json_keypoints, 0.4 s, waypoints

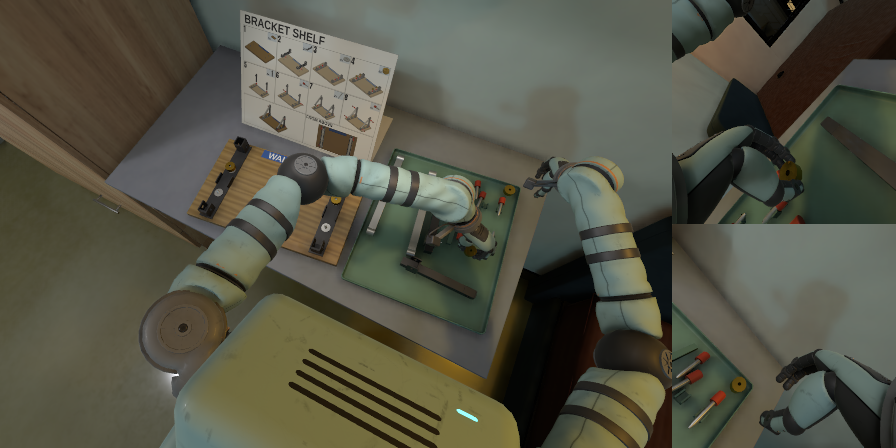R 686 -200 119, -1 0 -100, 100 7 -1, 38, tips 13 14 105, 20 64 106, 5 65 105. L 488 -121 63, 1 0 -100, -3 100 0, 19, tips 13 -22 104, 20 -53 105, 6 -55 105. Base. Camera 149 13 833, 31 22 -92, 46 -89 -5
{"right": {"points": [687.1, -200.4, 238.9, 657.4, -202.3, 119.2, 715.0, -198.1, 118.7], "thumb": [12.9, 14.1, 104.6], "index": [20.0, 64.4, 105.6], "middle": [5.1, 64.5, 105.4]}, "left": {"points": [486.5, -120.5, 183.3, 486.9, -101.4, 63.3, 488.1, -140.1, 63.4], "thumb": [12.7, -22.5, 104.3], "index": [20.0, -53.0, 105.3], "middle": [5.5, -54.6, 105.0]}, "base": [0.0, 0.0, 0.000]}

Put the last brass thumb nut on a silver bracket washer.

{"right": {"points": [704.3, -179.1, 191.9, 675.5, -184.3, 72.0, 732.5, -174.4, 71.8], "thumb": [13.0, 14.3, 104.6], "index": [20.0, 63.9, 105.6], "middle": [5.1, 64.1, 105.4]}, "left": {"points": [482.8, -36.0, 202.1, 481.9, -24.2, 82.1, 482.9, -47.9, 82.1], "thumb": [14.7, -41.4, 98.3], "index": [18.5, -44.1, 102.3], "middle": [5.2, -45.8, 101.2]}, "base": [-0.1, 0.1, 0.000]}
